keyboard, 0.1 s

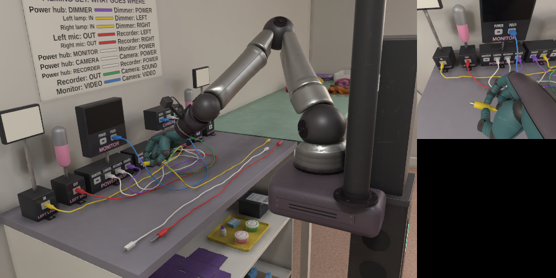R -188 374 962, -45 80 -39, -59 6 81, 0, tips 18 35 106, 19 56 108, 7 45 63, -10 42 56, -22 42 51. Base. Camera 519, -1 30 95, 100 5 0

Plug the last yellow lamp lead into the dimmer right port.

> d4 r6 w22 k1 e3 x1 ring 1 2 -1
